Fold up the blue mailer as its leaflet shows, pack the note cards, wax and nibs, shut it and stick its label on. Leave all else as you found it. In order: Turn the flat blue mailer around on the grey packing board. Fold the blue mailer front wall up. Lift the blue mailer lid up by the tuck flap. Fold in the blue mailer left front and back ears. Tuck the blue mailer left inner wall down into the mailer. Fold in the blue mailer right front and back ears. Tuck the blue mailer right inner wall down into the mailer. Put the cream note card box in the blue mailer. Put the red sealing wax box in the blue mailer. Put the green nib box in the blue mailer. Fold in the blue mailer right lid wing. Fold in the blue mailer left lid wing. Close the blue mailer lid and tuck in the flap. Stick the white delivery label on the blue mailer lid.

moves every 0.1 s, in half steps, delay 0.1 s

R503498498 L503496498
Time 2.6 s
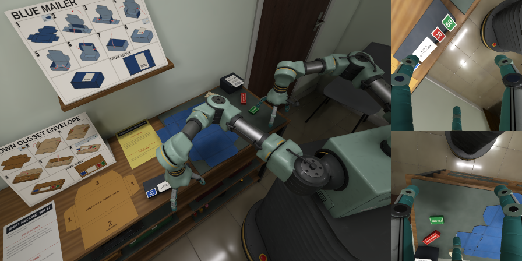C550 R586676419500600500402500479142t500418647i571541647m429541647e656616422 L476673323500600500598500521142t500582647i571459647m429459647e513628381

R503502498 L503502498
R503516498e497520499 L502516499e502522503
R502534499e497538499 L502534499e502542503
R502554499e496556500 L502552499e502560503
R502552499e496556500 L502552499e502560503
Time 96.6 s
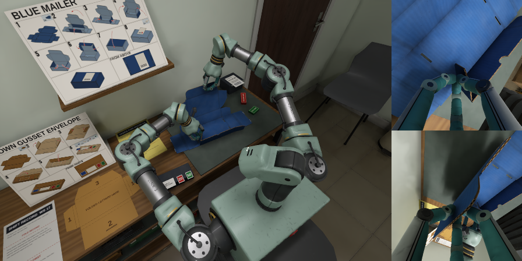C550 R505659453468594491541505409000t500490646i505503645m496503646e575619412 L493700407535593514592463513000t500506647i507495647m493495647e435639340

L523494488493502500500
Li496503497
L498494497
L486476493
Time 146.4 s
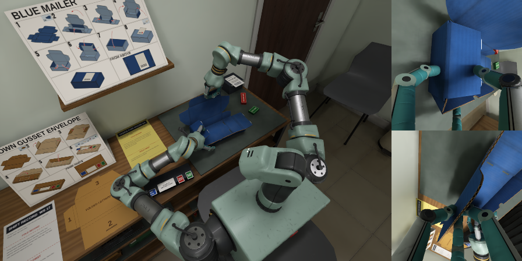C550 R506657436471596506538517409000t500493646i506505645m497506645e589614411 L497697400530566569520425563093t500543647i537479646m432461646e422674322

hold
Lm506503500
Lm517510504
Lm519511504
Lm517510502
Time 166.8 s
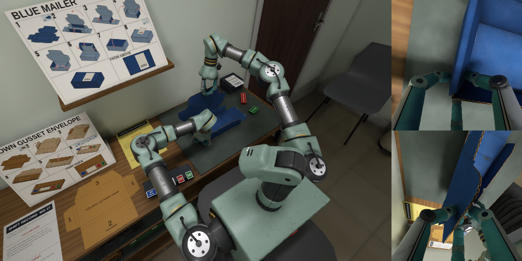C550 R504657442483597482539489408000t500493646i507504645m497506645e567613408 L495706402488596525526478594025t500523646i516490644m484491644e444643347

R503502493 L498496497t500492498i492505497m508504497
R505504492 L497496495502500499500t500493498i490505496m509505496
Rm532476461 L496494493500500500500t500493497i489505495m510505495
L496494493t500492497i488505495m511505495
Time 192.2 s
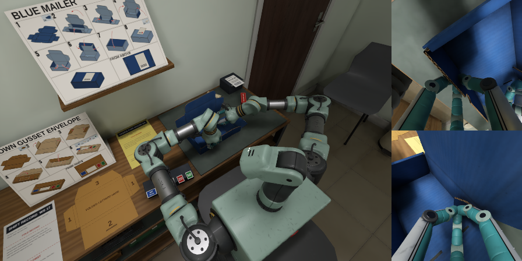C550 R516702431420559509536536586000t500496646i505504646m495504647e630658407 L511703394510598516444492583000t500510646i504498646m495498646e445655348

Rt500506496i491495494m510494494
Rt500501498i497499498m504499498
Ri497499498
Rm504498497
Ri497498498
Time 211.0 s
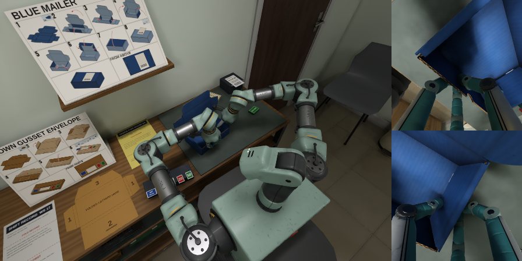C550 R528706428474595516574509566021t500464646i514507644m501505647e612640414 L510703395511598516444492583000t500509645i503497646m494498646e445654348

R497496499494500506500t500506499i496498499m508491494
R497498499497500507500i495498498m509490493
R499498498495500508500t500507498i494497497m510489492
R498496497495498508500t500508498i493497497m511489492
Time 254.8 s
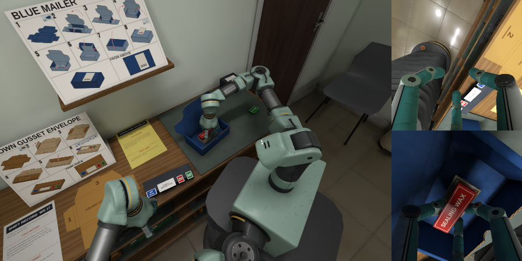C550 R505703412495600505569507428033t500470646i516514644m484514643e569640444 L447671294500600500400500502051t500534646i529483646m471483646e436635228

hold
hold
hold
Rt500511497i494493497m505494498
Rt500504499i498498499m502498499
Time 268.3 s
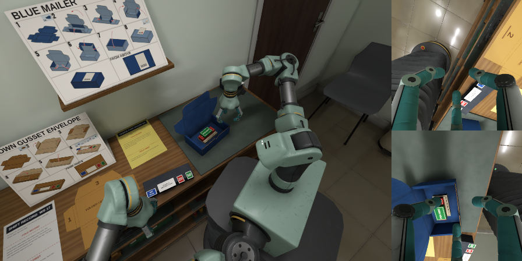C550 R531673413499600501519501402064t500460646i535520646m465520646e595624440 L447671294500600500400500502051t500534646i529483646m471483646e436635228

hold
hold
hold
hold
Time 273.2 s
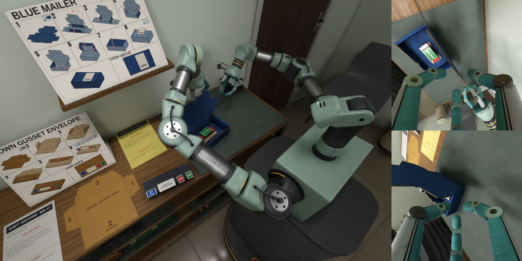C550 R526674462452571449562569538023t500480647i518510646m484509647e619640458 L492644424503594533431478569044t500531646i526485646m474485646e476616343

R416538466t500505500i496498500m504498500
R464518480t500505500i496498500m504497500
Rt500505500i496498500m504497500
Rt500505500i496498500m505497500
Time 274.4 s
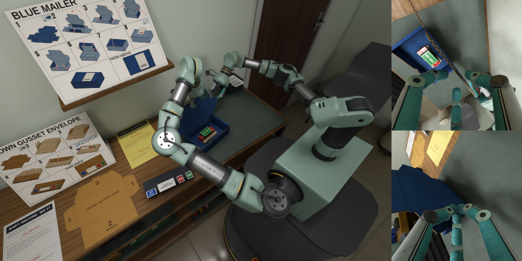C550 R512680457450569448555572543000t500493648i507504648m494504648e605646455 L492652423504593536433476570035t500525646i522487646m478487646e471623340

Ri494497497m507495496 L499546498t500495500i497502500m504503500
R502498496 L502532499t500496500i496502500m504503500
L502518499t500495500i497502500m504503500
Lt500495500i496502500m504502500
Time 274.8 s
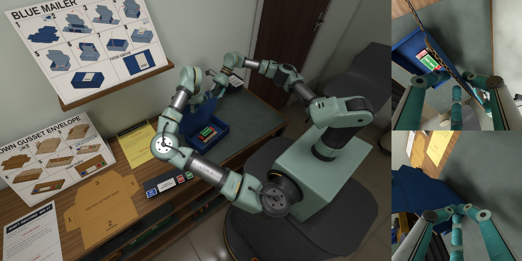C550 R512680456450569448555572543000t500493648i507504647m494504648e605646455 L492660423504593536433476570024t500519646i518489646m483490646e468629339

L499502498t500495500i496502500m504502500
L500498500t500495500i496502500m504502500
Rm507496496 Lt500495500i496502500m504502500
Rt500505497 Lt500495500i496503500m504503500
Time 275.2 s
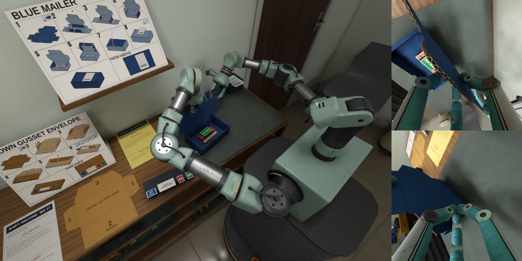C550 R512680456450569448555572543000t500493648i507504647m494504648e605646455 L491661423504593536433476570013t500513647i514492646m487493647e468630339

Rm506496496 L502496499t500495500i496503500m504503500
Lt500500499i496503500m504503500
L500498500i495503500m500500499
R505498492 L499500498t500500499i495504499m500500499
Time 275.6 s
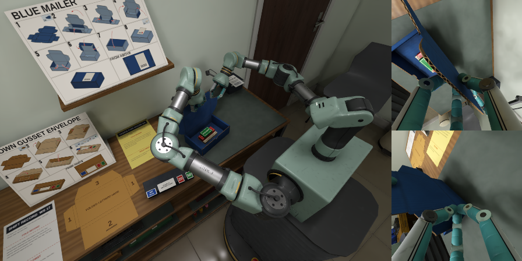C550 R512680456450569448555572543000t500493647i507504647m494504648e605646455 L491661423504593536433476570007t500512647i510493647m491495647e468630339

R510496482 L499504498i495504500
R521498470502506499500t500504498 L501506497t500496498i495504497m505503498
R536498460502520499500e577504517 Lt500484491i481512485m520511487
R546498454500536500500 Lt500473482i471518471m531518473
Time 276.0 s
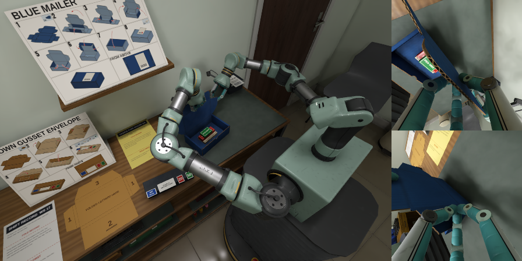C550 R514680454449570450556571542000t500493647i507504647m494504648e608646456 L491662423504593536433476570002t500512646i505496646m492496646e468631339

R547498444500544500500m506497497 Lt500470479i467520465m533519467
R536496437500546500500i495497497m505496497 L502500499501500502500
R518496432500546500500
R503496434498546501500
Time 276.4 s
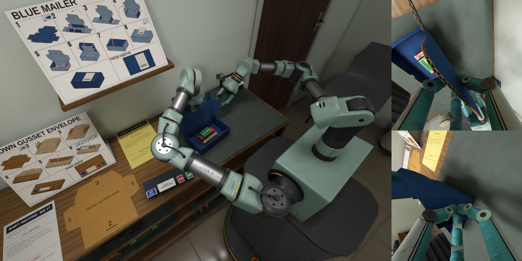C550 R521680445438570465565571527000t500493647i507504647m495505647e626646459 L491662423504593536433476570000t500509645i505496645m495495644e468631339

R491498437498546501500
R480498442498544501500t500507496i492495495m509494494
R468498447499544498500t500518488i477486482m523486481
R460498456499542498500t500528479i466480468m535479466
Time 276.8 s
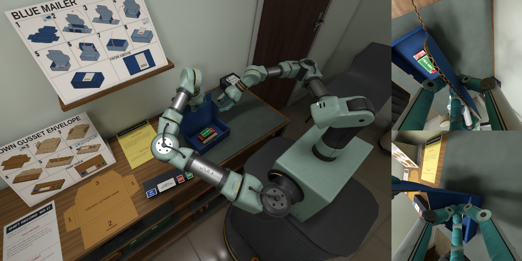C550 R519680436430569483569572508000t500494646i507504647m495505647e630643459 L491662423504593536433476570000t500509645i505496645m495495644e468631339

R455498470500542500500t500530477i464479463m537477461
R454498480500540500500
R453496490498538501500
R458496498500530500500t500528479i466480466m534478464
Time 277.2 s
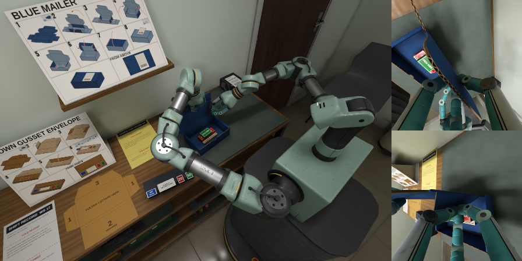C550 R512680431428570500569572491000t500496645i506504646m496505646e621639458 L491662423504593536433476570000t500509645i505496645m495495644e468631339

R464498506500520500500t500522484i471483474m529482473
R473498510t500516489i478488482m522486481
Rt500510494i485492490m515490489
Rt500503498i493497496m507495496
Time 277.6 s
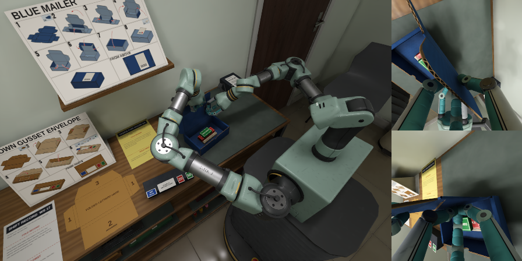C550 R506680432429570508568572483000t500496645i506505646m496506647e612638456 L491662423504593536433476570000t500509645i505497645m495496644e468631339

Rt500499499i497499498m503497498
Ri497499498m503497498
hold
R508498497500496500500t500509494i486492490m515491489
R526498493500488500500t500519486i473485477m527484475e528500506
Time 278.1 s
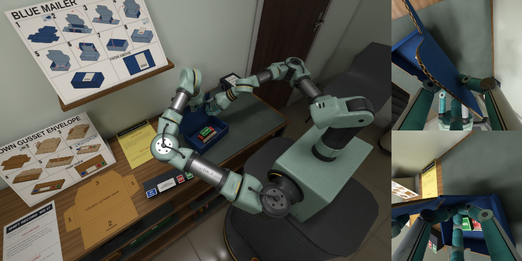C550 R506680432429570508568572483000t500495645i508506646m495506647e612638456 L491662423504593536433476570000t500509645i505496645m495496644e468631339

R550498492500476500500t500525480i467482467m533480465
R564498500500460500500t500519486i473485477m527484475
R565498499500456500500t500493502i502502502m496501502
R556498481500464500500t500492503i503502503
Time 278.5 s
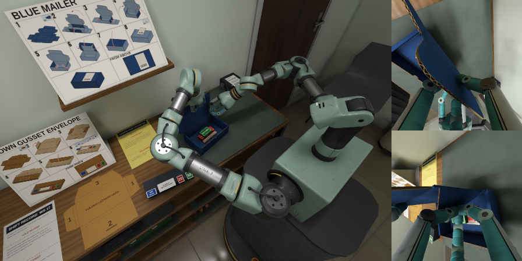C550 R512680431428570500569572492000t500496643i506504645m496506645e620639458 L491662423504593536433476570000t500509645i505496645m495496644e468631339

R549496457500476500500t500493502i503502502
R549498443500484500500i500501501
R545498448500490500500i498499500m500499500
R532498465500494500500t500498501m501498500
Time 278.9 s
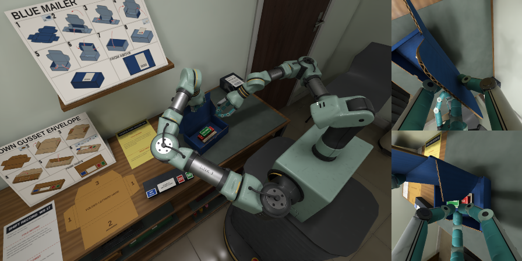C550 R521680426429569486570572505005t500488645i509506647m493506647e629640459 L491662423504593536433476570000t500509645i505496645m495496644e468631339

Rt500499499i497498497m502498497
Rt500512493i482489486m518489486
Rt500523484i471483472m529483472
Rt500524483i469483469m531483469
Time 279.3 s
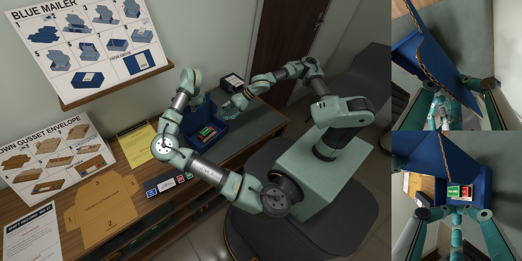C550 R525679421430569485569572506000t500490644i506502645m495503645e631640459 L491662423504593536433476570000t500509645i505496645m495496644e468631339

Rt500517489i475488478m524487478
Rt500510494i482491487m517491487
R502498499t500504497i490495493m510495493
Rt500498501i498500499m502499499
Rt500495502i502502501m498502501
hold
Rt500498501
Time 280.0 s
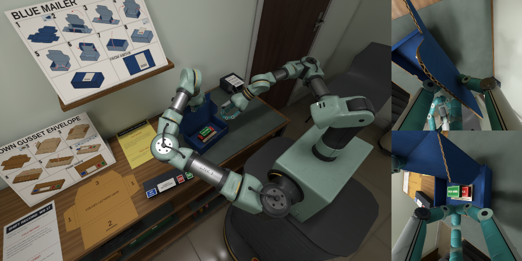C550 R525680422430569485569572506002t500488644i508502645m493503644e631640459 L491662423504593536433476570000t500509645i505496645m495496644e468631339

Rt500502499i498499498m502499498 L502498499t500481488i476514480m522514481
Rt500497500i504503500m496503500 L502494499t500495498i494504497m506504497
Rt500487502i515510503m484510503 L502490499t500501500i501500500m499500500
Rt500482502i520513503m479513503 L502490499t500502500i502499500m498499500
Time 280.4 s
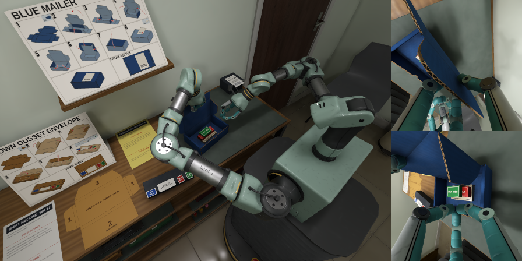C550 R525680422430569485569572506007t500485644i510504644m491504644e631640459 L491662423504593536433476570000t500510646i505496646m494496645e468631339

L503486498t500502499i503499499m498498499e503500505
L506474491t500504499i506497499m496497499e504492502
R498490497499502498500i503502500m497502500 L509454487500502500500t500508500i510495500m493496501e508482505
R488470493493510493500 L509432487t500509501m492497502e513462501
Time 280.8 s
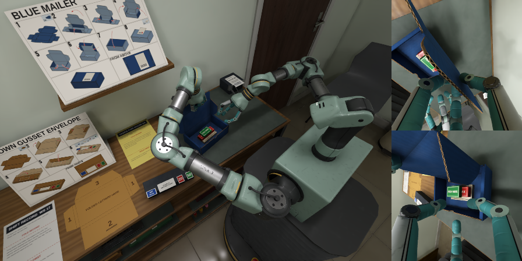C550 R525680422430569484569572506046t500469646i527515647m473516647e631640459 L492659423504593536433476570010t500515645i510493645m491493644e468630339

R479450490489518486500m501500500 L505414482500502500500t500505501m494498502
R474436488484524482500i499500500e446440487 L499404461503508501500t500500501i502499501
R471432488484526482500e446434482 L486402430503516501500
R471430488485526481500t500501501m501499500e447434480 L473416398504526500500
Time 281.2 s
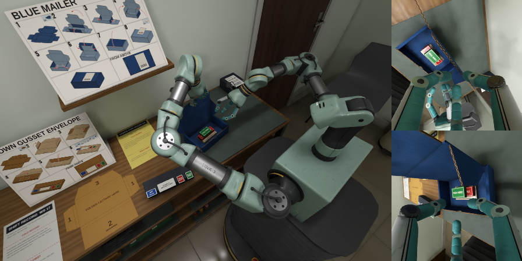C550 R522672421434574486575566494046t500469646i527515647m473516647e626634457 L492645419505593536435475572024t500521647i517490646m484491646e470622338

R471432488486526483500 L458440382507538500500
R471432488486526483500 L440476384513554499500
R472434489486528483500 L427508400519568500500
R472434489486528483500 L416536423524578501500
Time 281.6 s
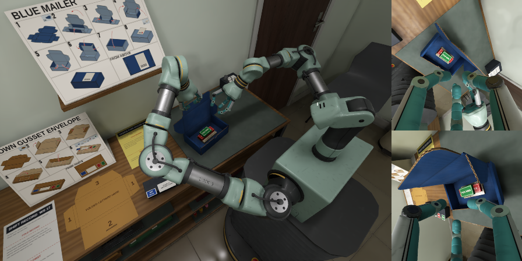C550 R517660419441580490579556476045t500470647i527515647m474515647e617623454 L484636400514591539455471584023t500520647i517490647m484490646e465618321

R473434491489530483500 L413552442529582505500
R473434491490528485500 L413560449535582506500
R473434491490530485500 L413562453539580509500
R468436494489530483500 L414566458543578508500
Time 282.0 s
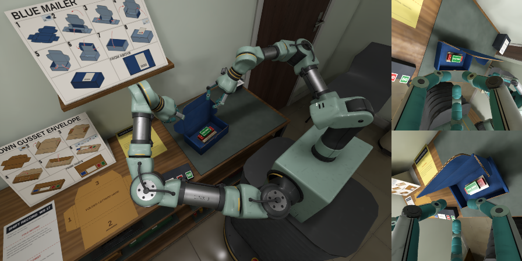C550 R512649418448585494579545458045t500470647i527515647m474515647e608612447 L469645389533584544499454589023t500520647i517490647m484490646e459630305

R461444501489532483500 L418574476544574510500
R452464514490532485500 L433588514540562507500
R447484524492530488500 L449600554535548506500
R445500533494526490500 L465604586528536506500
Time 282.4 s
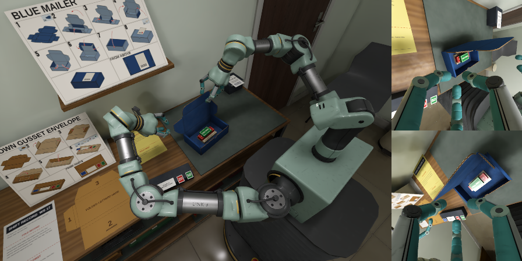C550 R504641418456590497573534441045t500470647i527515647m474515647e598604439 L455658386549574547535434567023t500520647i517490647m484490646e457640299

R449514535496522490500 L483598599520526506500
R461530528497516492500 L515584605512516504500
R473538517500510496500 L537566595
R488528508499506498500 L537536562
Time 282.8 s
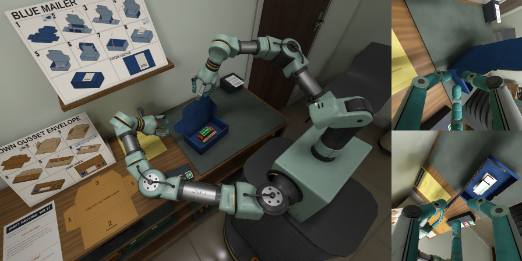C550 R495644424462592500567528431045t500470647i527515647m474515647e587604433 L453676404555569547546428552023t500520647i517490647m484490646e458648315

L522512527
hold
L503496498
R503498498
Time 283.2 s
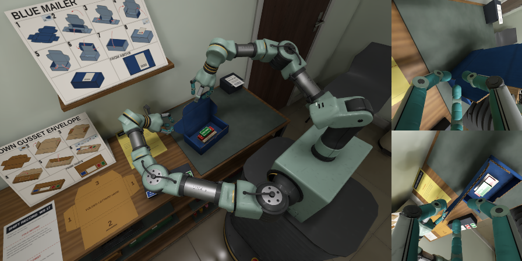C550 R494647424462593500566527430045t500470647i527515647m474515647e585606433 L456679409554569547546428552023t500520647i517490647m484490646e459651321

hold
hold
hold
R507498500 L507496500
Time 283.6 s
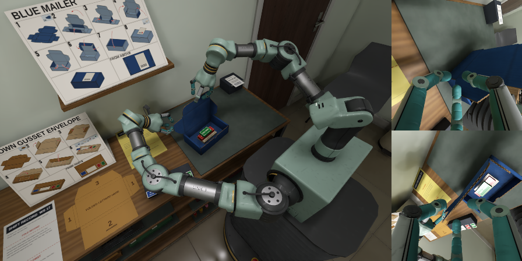C550 R494647425462593500566527430045t500470647i527515647m474515647e585606433 L456679409554569547546428552023t500520647i517490647m484490646e459651321

L509494499
hold
hold
L504498500
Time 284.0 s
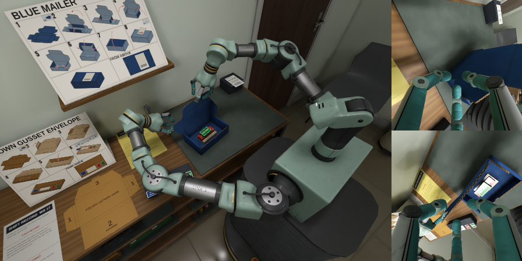C550 R494647425462592500566527430045t500470647i527515647m474515647e586606433 L457679410554569547546428552023t500520647i517490647m484490646e459651321

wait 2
R504518502t500506500i495497500m505497500 Lt500494500i496503500m504502500
R504538502 L506496501
R502556503t500506500i495497500m505497500 Lt500494500i496503500m504503500
R502554503t500506500i495497500m505497500 Lt500494500i496503500m504503500
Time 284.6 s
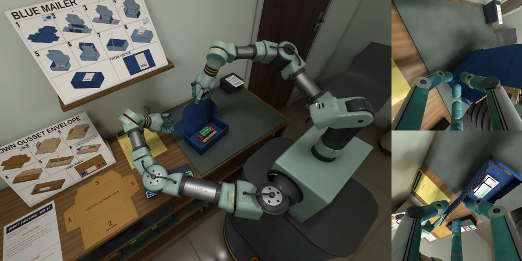C550 R494652425462593500566527430035t500475647i523513647m478513647e586608434 L457679410554569547546428552015t500515647i514492647m487492647e459651321

R501546502t500506500i495497500m505497500 Lt500494500i496503500m504503500
R501532502t500506500i495497500m505497500 Lt500494500i495503500m505502500
R502520499t500506500i495497500m505497500 L503496498t500494500i495503500m505502500
R503508501t500506500i495497500m505497500 Li495503500m505503500
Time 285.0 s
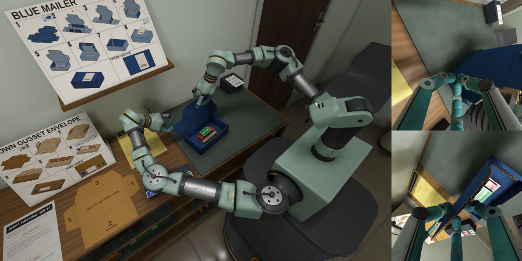C550 R494660426462593500566527430022t500483647i517510647m483510647e586613437 L457679410554569547546428552003t500508647i509495647m491495647e459651321

R503502501t500506500i494497500m505497500 Lt500498499m503502499
Rt500506499i494497499m505497499 Lt500494497i494504497m506504497
R501498502t500506499i494497499m505497499 Li494504496
Rt500501500i495497500m505497500
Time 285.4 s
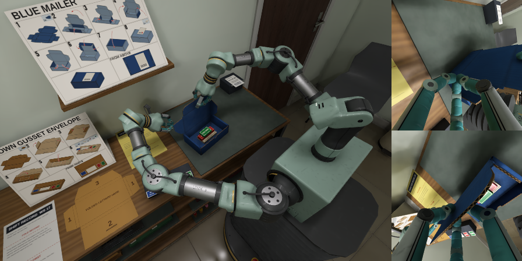C550 R494661426462592500566527430008t500489647i511507647m489506647e586614437 L457679410554569547546428552000t500506647i507496648m493496647e459651321

R503496501i495496500m501500500
R503496501t500500499i495496499m499500499 L505498497
Rt500508496i492494494m508495495 L512498492
R503498501t500521488i478486482m523487484 L521498484
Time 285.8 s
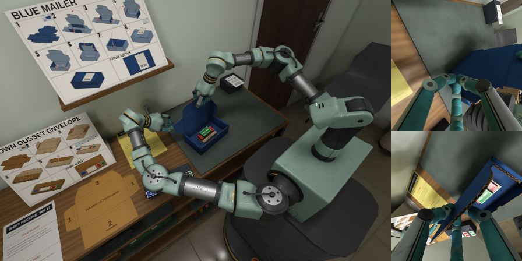C550 R493660426462593500566527430005t500488647i507505648m491505646e585614437 L457679410554569547546428552000t500506647i507496647m493495647e459651321

R502502499t500530479i469480468m533481471 L529498479i495503497
R504506500t500532476i467479464m534480466 L533498474501496502500
R503506501t500531477i467479465m533480467 L537500462500484500500
R503506501 L544500453500468500500
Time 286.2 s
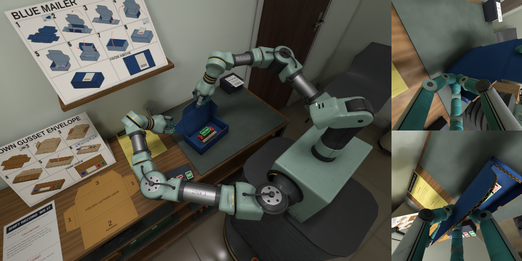C550 R493661426462592500566527430000t500491646i504505645m495504645e585614437 L461679406553570548546428553000t500506647i507495647m494495647e458653316

L553502452500458500500t500496498m504504497
Ri468479466 L560500460500454500500i495503497
L564500474500454500500
L565498487501454497500
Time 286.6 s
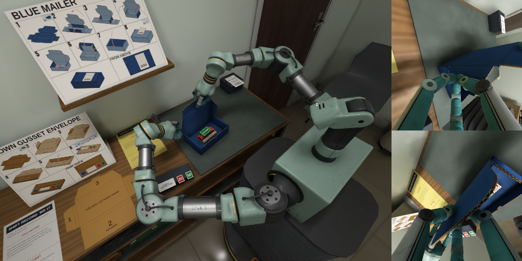C550 R493661426462592500566527430000t500491646i504505645m495504645e585614437 L469680399540570559532429562000t500506647i507495647m494495647e457657299

L563498502501456497500
L561498513501456497500t500491495i488507493m511507493
L555498527500456500500t500479486i475515480m525515480
L548498534500456500500t500470476i464521464m535521464
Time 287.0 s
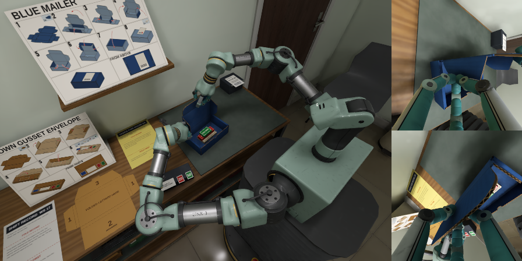C550 R493661426462592500566527430000t500491646i504505645m495504645e585614437 L479680399522569568514428568000t500505647i506495647m494495647e457658292

L537496540500458500500t500469476i464522463m536522463
L527496542499460498500t500470477
L516496544500462500500
L509496544500468500500t500474480i467520467m532521468
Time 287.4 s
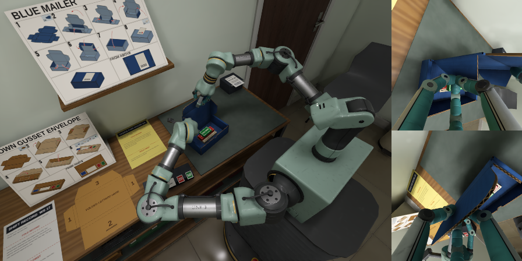C550 R493661426462592500566527430000t500491646i504505645m495504645e585614437 L484680406505570572496428570000t500503645i506495646m496495646e457658300

L501496539500478500500t500479485i473516476m526517476
L496496531t500485490i479512484m519513484
L496498519t500492494i487508491m512508491
L498498508t500498498i495503497m504503497
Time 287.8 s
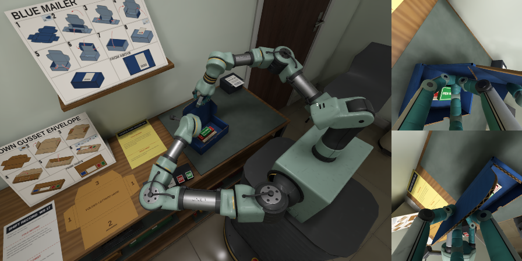C550 R493661426462592500566527430000t500491646i504505645m495504645e585614437 L484680412496570572487429569000t500504646i506495646m495494646e457657309

Lt500500499i498501498m502502499
Lm502502499
Lt500495496i491505494m509505494
Lt500483488i477513481m523513481
Lt500480485i473515476m527516476
